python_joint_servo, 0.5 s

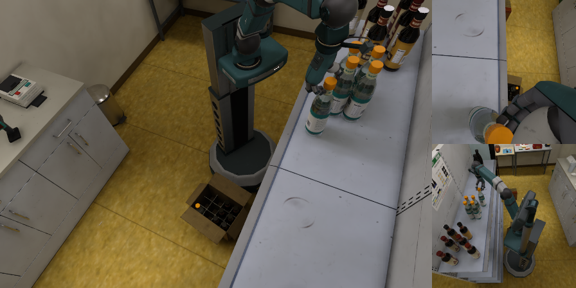R joints 11 21 55 104 89, 564 -67 1493, 11 59 -80, -14 -79 -60, 38, tips 15 19 125, 21 73 126, 4 73 125. Torso joints 820. Base. Camera 900 -599 2104, -49 21 -85, 53 84 -10
arm.servo_j([0.199, 0.369, 0.960, 1.814, 1.551])
arm.gripper.move(0.038)
arm.move_thumb(0.015, 0.019, 0.125)
arm.move_index(0.021, 0.073, 0.126)
arm.move_middle(0.004, 0.073, 0.125)
torso.move(0.820)
base.move(0.000, 0.000, 0.000)

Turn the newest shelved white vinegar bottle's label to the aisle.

arm.servo_j([0.199, 0.371, 0.957, 1.816, 1.551])
arm.gripper.move(0.020)
arm.move_thumb(0.016, 0.032, 0.123)
arm.move_index(0.021, 0.065, 0.124)
arm.move_middle(0.004, 0.070, 0.124)
